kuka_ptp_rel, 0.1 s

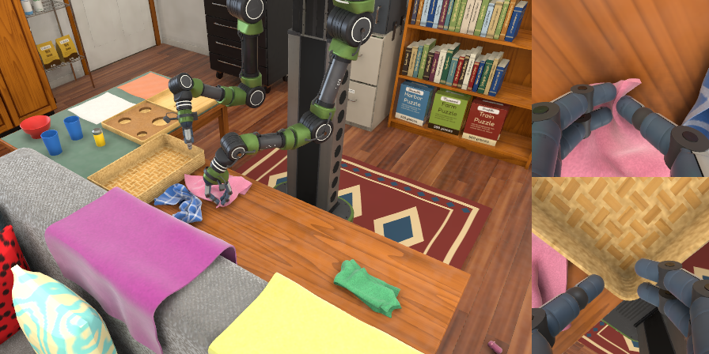R joints 19 -6 126 37 -99 126, 426 -272 117, 0 0 -100, -67 -74 0, 27, tips 0 -23 146, 12 21 147, -12 22 147. L joints -24 12 89 10 -63 165, 557 -12 30, 0 0 -100, 79 -62 0, 1, tips 0 5 146, 12 -12 147, -12 -13 146. Torso joints 539. Base. Camera 1434 865 1065, -64 -48 -61, -59 81 -2

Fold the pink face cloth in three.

R: GRIP(26.5)
L: PTP_REL {A1 0.98, A2 -0.47, A3 0.60, A4 -0.20, A5 0.03, A6 0.29}
L: GRIP(0.1)
